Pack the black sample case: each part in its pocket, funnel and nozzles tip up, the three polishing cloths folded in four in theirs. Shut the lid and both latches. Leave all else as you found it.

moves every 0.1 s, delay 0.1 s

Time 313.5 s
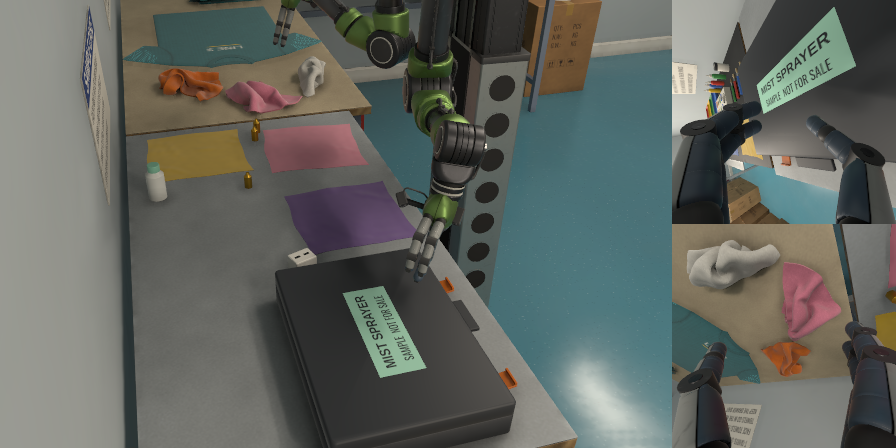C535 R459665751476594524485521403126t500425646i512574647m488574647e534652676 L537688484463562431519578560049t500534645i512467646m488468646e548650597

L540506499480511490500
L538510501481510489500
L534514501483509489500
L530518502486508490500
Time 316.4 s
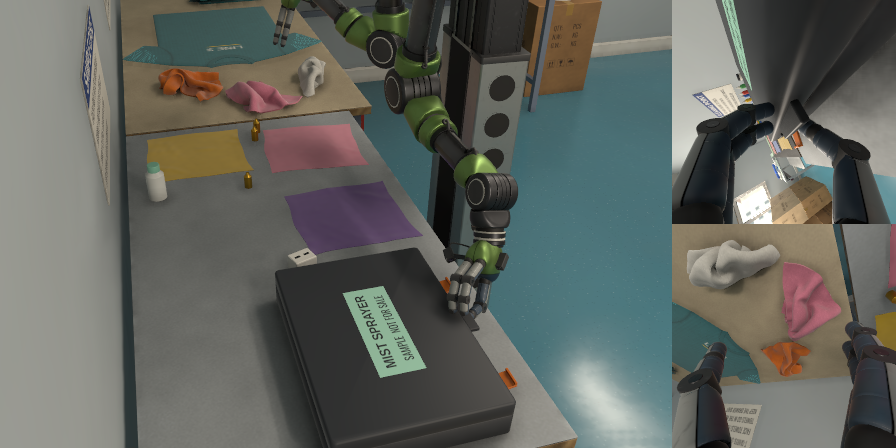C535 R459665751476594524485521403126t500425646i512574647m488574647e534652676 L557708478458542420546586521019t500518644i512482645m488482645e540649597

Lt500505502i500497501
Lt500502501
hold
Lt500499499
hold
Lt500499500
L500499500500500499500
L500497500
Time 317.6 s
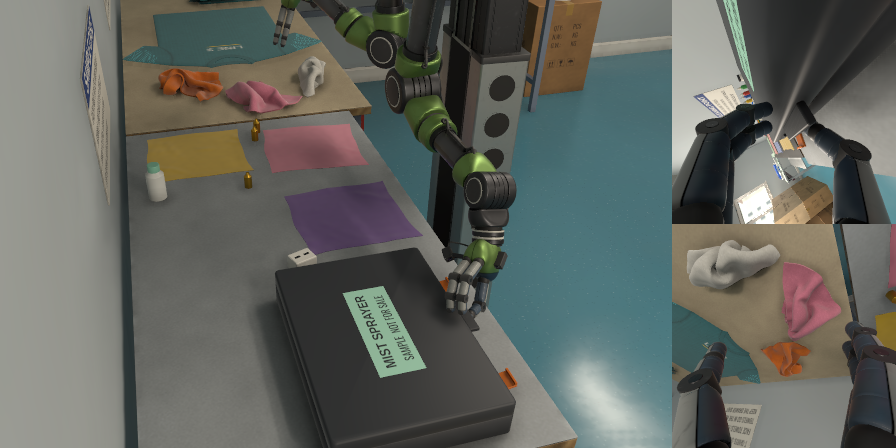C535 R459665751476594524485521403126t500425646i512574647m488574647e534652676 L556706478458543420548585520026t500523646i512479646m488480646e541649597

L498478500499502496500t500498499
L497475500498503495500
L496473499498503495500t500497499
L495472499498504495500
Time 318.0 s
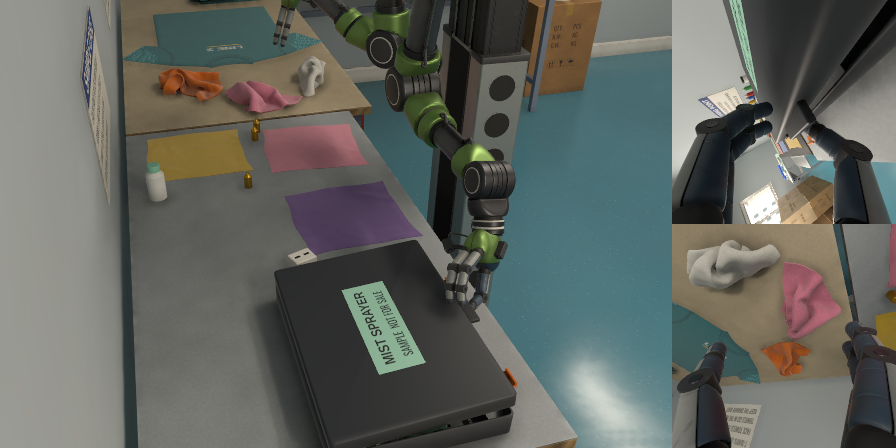C535 R459665751476594524485521403126t500425646i512574647m488574647e534652676 L555700478458544420552584518027t500523646i512479646m488480646e541649599

L494470499499504494500
L492469499499504494500t500496499
L491469499499504494500
L491470498498503494500t500496499
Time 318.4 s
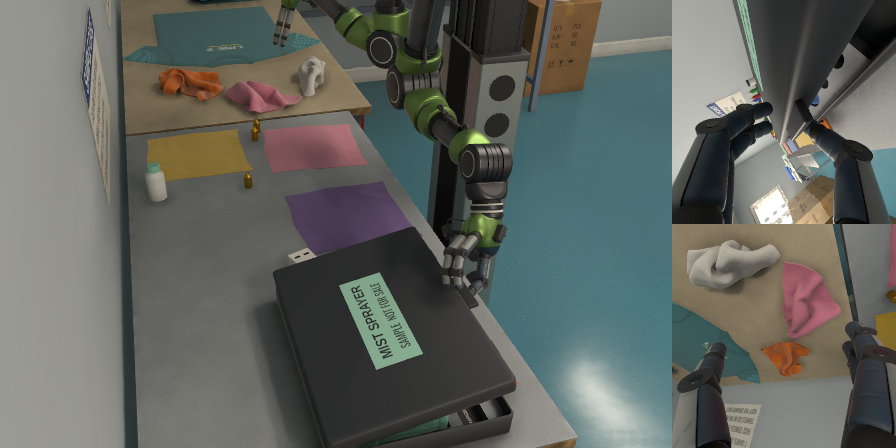C535 R459665751476594524485521403126t500425646i512574647m488574647e534652676 L553691477458545422558580515026t500523646i512479646m488480646e541648601

L491473498498503495500t500496499
L491476498498503495500
L493481499499503496500t500496499
L495487499t500496499
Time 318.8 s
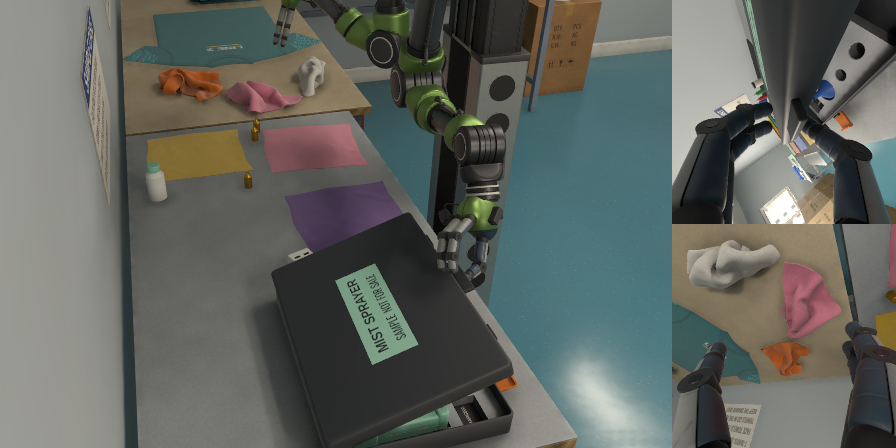C535 R459665751476594524485521403126t500425646i512574647m488574647e534652676 L550682477458547422563577512026t500522646i512479646m488480646e543648602

L497492499
Lt500495498
L499498500
Lt500496499
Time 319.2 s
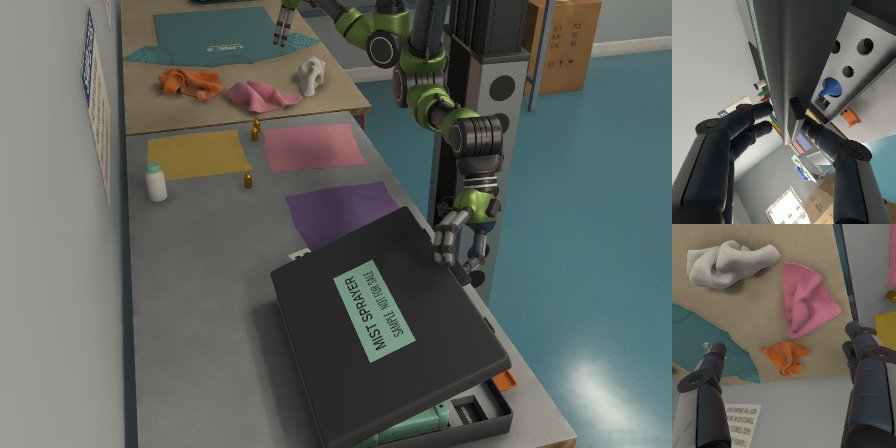C535 R459665751476594524485521403126t500425646i512574647m488574647e534652676 L549679476458547423565575510025t500522645i512479646m488480646e544648602

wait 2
L499497500
L497494500500501499500
L494488499499502497500
L491482499499503496500
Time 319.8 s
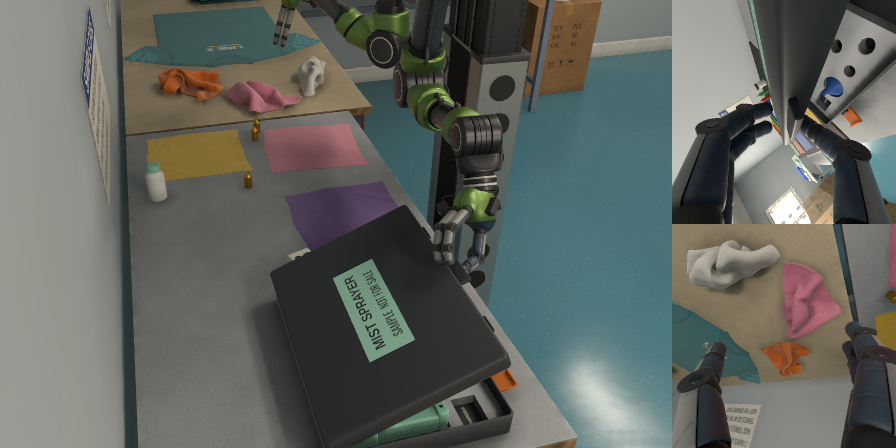C535 R459665751476594524485521403126t500425646i512574647m488574647e534652676 L549678476458547423565575510024t500521645i512479646m488480646e544648602

L487476498499503495500t500497500
L484472497499504494500
L481470496498504493500
L480469496498505493500t500497499
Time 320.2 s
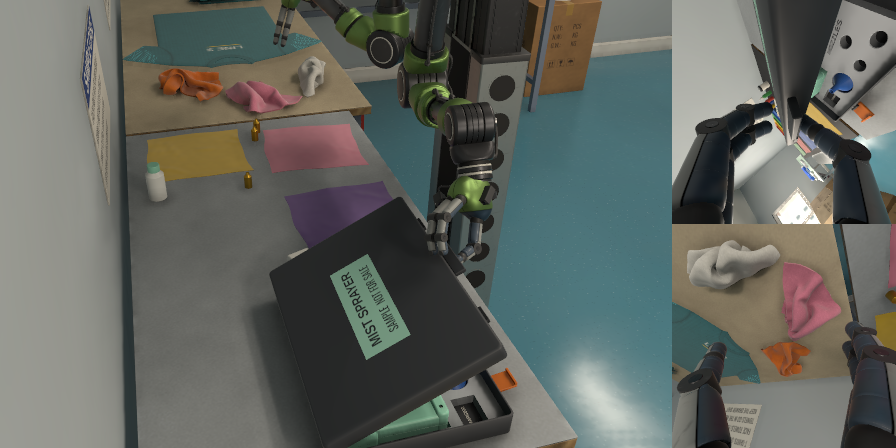C535 R459665751476594524485521403126t500425646i512574647m488574647e534652676 L545672476458549424570571507025t500522646i512479646m488480646e546649601

L478470495498505493500
L477471495498505493500
L476472494497505493500
L475473494497505493500
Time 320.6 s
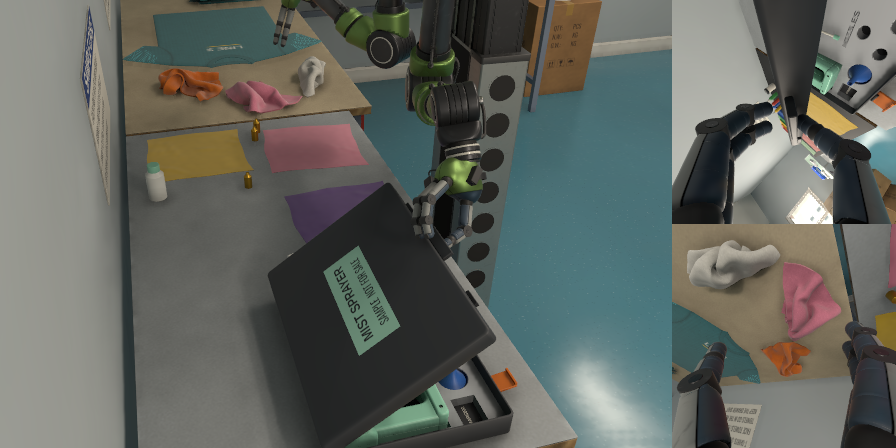C535 R459665751476594524485521403126t500425646i512574647m488574647e534652676 L539662474458551425576565502025t500521646i512479646m488480646e550650597

L473474494497504493500
L472475494497504492500
L471477494497505492500
L471478493497505493500
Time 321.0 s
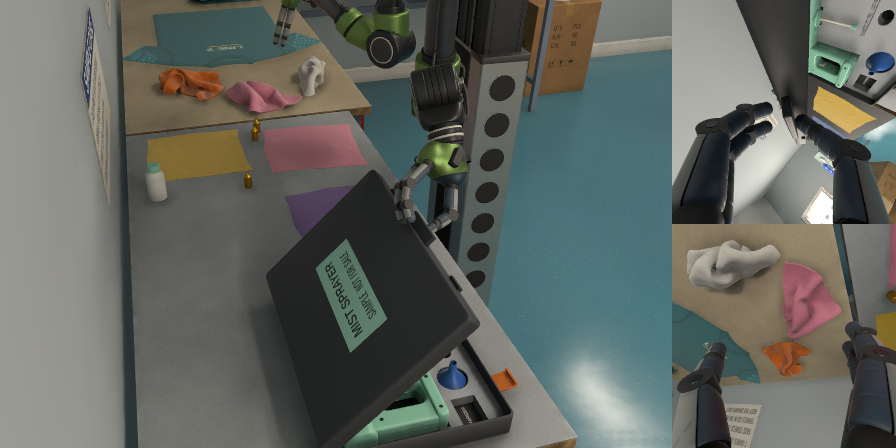C535 R459665751476594524485521403126t500425646i512574647m488574647e534652676 L531654473460553425581558497024t500521645i512479646m488480646e553651591

L470479493497505493500
L469480493497505493500t500499499
L468481492497505493500t500499500
L468483492497505493500
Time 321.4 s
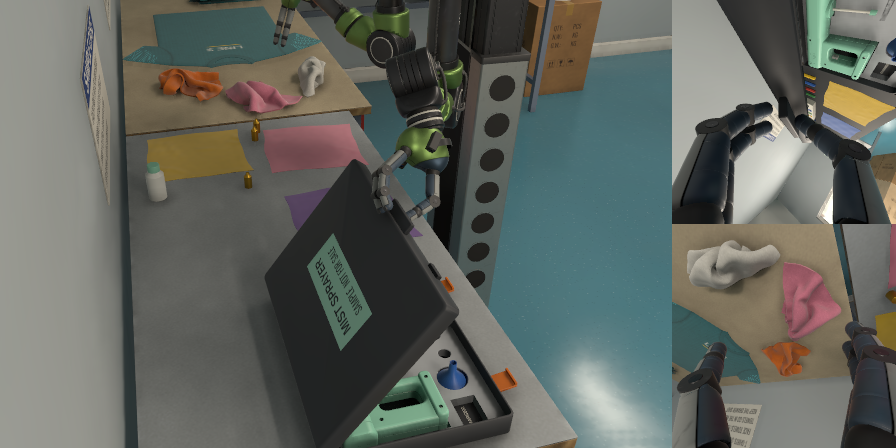C535 R459665751476594524485521403126t500425646i512574647m488574647e534652676 L522647470460554425586551491024t500521645i512479646m488480646e553652584

L467484492496505493500
L467486492496505493500
L466487492496505493500t500500501
L466488492497505493500
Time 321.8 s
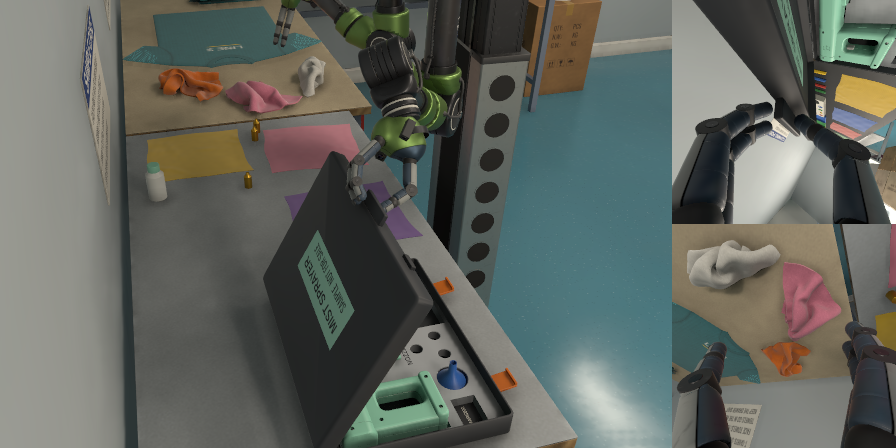C535 R459665751476594524485521403126t500425646i512574647m488574647e534652676 L512641468461554425589543485023t500520645i512479646m488480646e550653575

L465490491497505492500t500501500
L465491491497505492500
L465493491496505493500t500502500
L465494491496505493500
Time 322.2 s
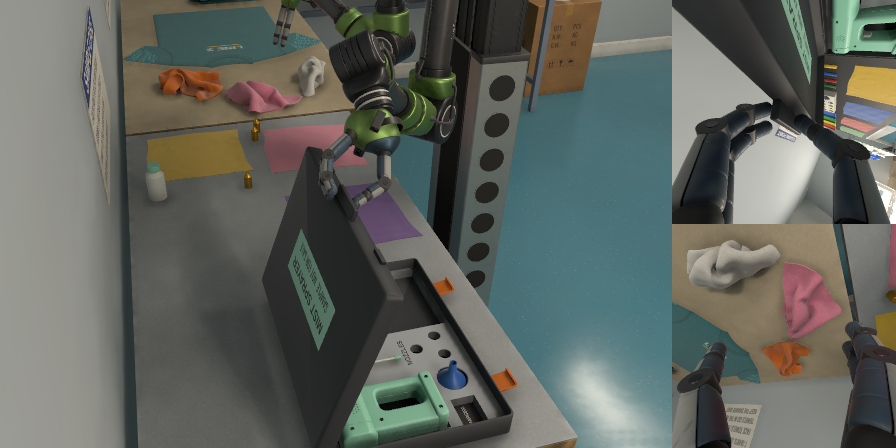C535 R459665751476594524485521403126t500425646i512574647m488574647e534652676 L501637465462554425591534479023t500520645i512479646m488480646e545652568

L465496491496504493500
L466497491496504493500t500502501
L468498491497504493500t500502501
L469499492497504493500
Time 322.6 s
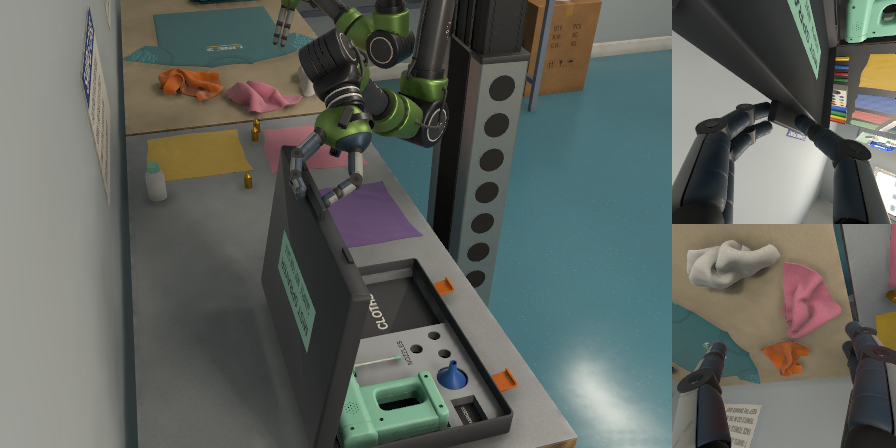C535 R459665751476594524485521403126t500425646i512574647m488574647e534652676 L490635463463554424593526473024t500521645i512479646m488480646e539651562

L472500492497504494500t500503501
L474501493497503494500
L477502493497503495500
L478502494498503495500
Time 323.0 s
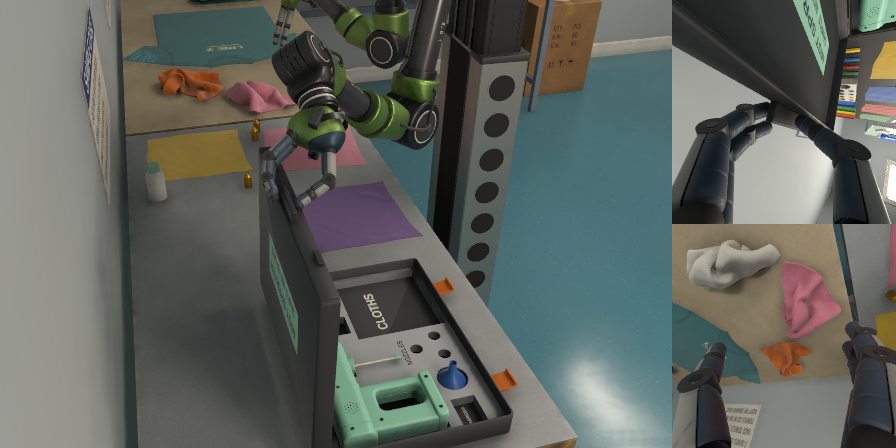C535 R458665751476594524485521403126t500425646i512574647m488574647e534652676 L480635460464554424593518469025t500521646i512479646m488480646e534650559

L480503494498503496500
L481503495498502496500
L483503495498502496500
L484503495498502496500
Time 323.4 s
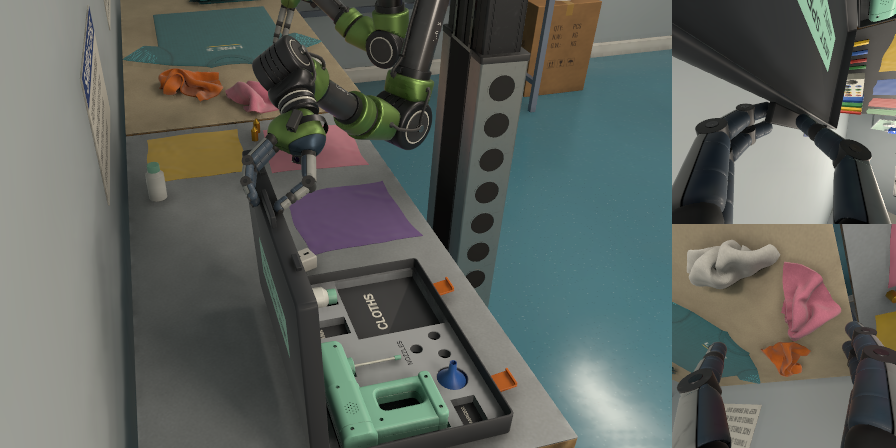C535 R458665751476594524485521403126t500425646i512574647m488574647e534652676 L473635458465554424593512466025t500522646i512479646m488480646e530649556

L484504496498502496500
L485504496498502497500
L486504496499501497500
L487503496499501497500t500501500
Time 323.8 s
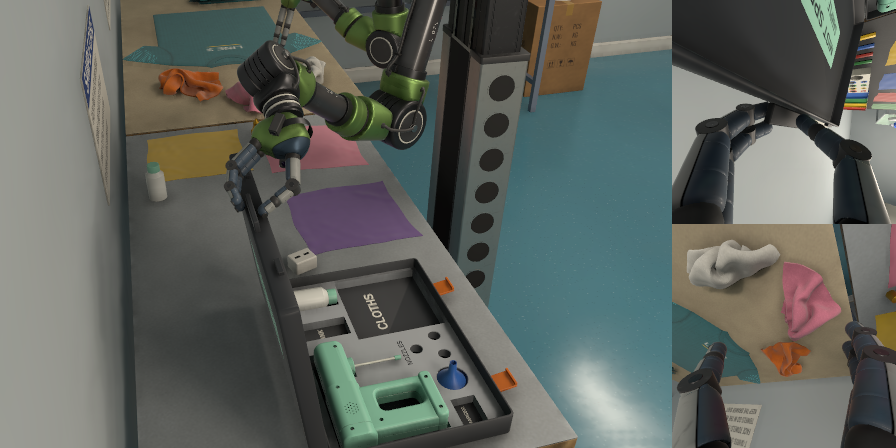C535 R458665751476594524485521403126t500425646i512574647m488574647e534652676 L468636457465554423593507463025t500522646i512479646m488480646e527648555

L487504496499501497500
L488503497499502497500
L489503497499502497500
L491503497
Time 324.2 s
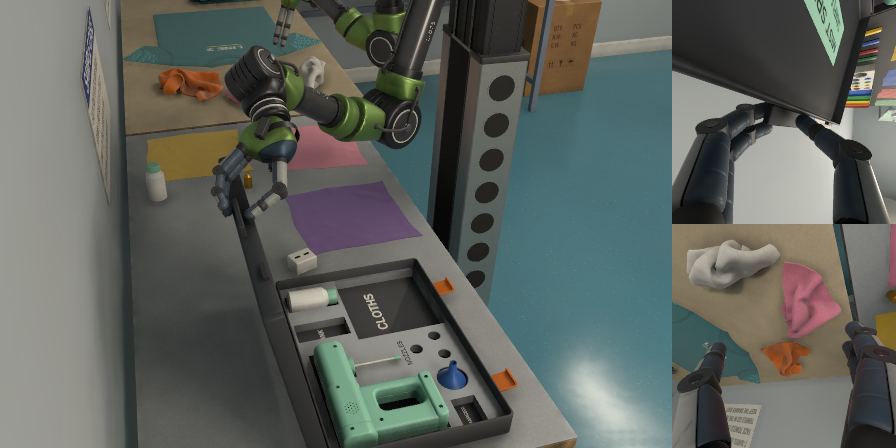C535 R458665751476594524485521403126t500425646i512574647m488574647e534652676 L463637455466554423592503462025t500522645i512479646m488480646e524647554

L492503498499501498500
L494502498i500501500
L495502499499501499500
L497501499
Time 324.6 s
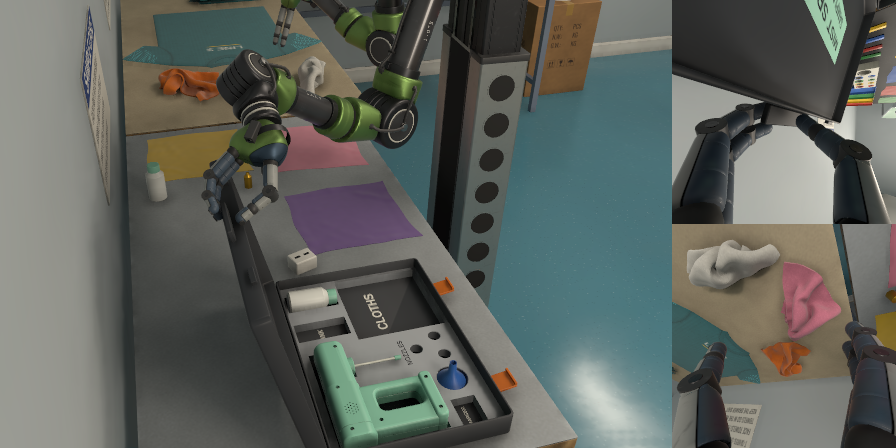C535 R458665751476594524485521403126t500425646i512574647m488574647e534652676 L460638455467554423592501461025t500522645i512479647m488480646e523646553

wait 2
L501500500500500500500i500501500
hold
Lt500500501
Li500501500
Lt500505500i500496500m500495500
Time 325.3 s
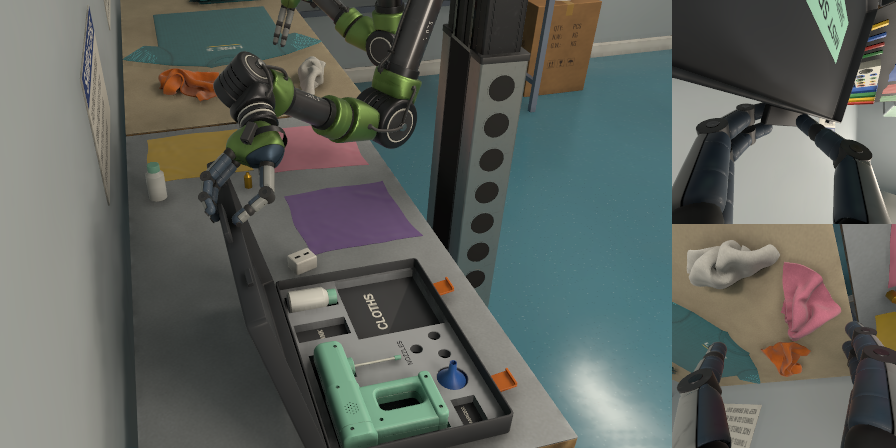C535 R459665751476594524485521403126t500425646i512574647m488574647e534652676 L459638454467554423592500460025t500522646i512479647m488480646e522646553

L501498500t500515500i500486500m500486501
L500496500t500518499i500486500m500487500
L500493500t500517499i500490500
L499489500t500506500i500497500
